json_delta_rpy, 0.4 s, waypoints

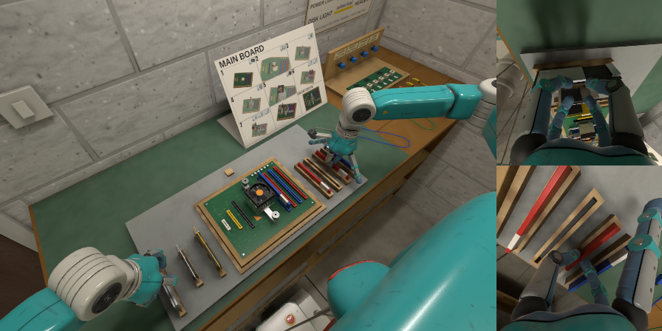R 404 -323 910, 0 7 -100, 2 -100 -7, 2, tips 0 -7 123, 96 0 109, 0 8 123, -96 0 109. L 386 243 964, 17 -23 -96, 71 70 -4, 29, tips 0 21 123, 21 0 123, 0 -21 123, -21 0 123. Base. Camera 158 162 1521, 51 -35 -79, -58 -81 -2

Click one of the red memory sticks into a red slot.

{"right": {"position": {"x": 0.8, "y": 2.0, "z": 25.5}, "grip": 0.00, "thumb": {"thumb_x": 0.0, "thumb_y": 25.0, "thumb_z": -20.7}, "index": {"index_x": -8.4, "index_y": 0.0, "index_z": 6.8}, "middle": {"middle_x": 0.0, "middle_y": -33.0, "middle_z": -31.0}, "ring": {"ring_x": 8.1, "ring_y": 0.0, "ring_z": 6.8}}, "left": {"position": {"x": 0.2, "y": 0.0, "z": 0.0}, "thumb": {"thumb_x": 0.0, "thumb_y": 0.1, "thumb_z": 0.0}, "index": {"index_x": -0.3, "index_y": 0.0, "index_z": 0.1}, "middle": {"middle_x": 0.0, "middle_y": -0.3, "middle_z": -0.3}, "ring": {"ring_x": 0.4, "ring_y": 0.0, "ring_z": 0.1}}, "base": {"forward": 0.2, "left": 0.0, "turn_left": 0.0}}
